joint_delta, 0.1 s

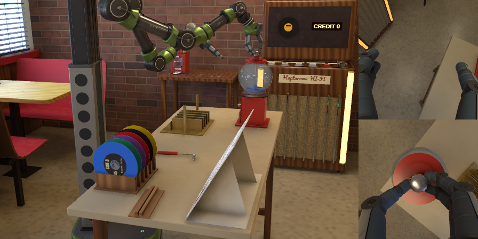R joints -29 59 60 -15 -77 169, 761 67 390, 17 -30 -94, -87 -50 0, 19, tips 0 -19 144, 12 18 146, -12 16 146. L joints 44 21 104 62 -103 64, 599 503 312, 74 10 -67, 14 -99 0, 126, tips 0 74 145, 12 -72 147, -12 -72 147. Torso joints 688. Base. Camera 420 -2177 690, -3 96 -28, 100 2 -2

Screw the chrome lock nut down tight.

R508485532550496433487t500501500i500499500m500499500 Lt500500500i500500500m500500500 B500500500
